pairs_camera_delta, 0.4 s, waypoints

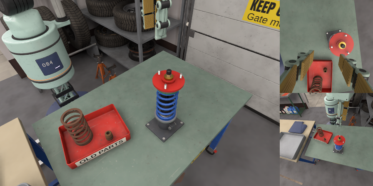R 43 -203 494, 6 70 71, 38 64 -67, 70. Camera 665, -6 -70 -71

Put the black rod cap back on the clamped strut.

done
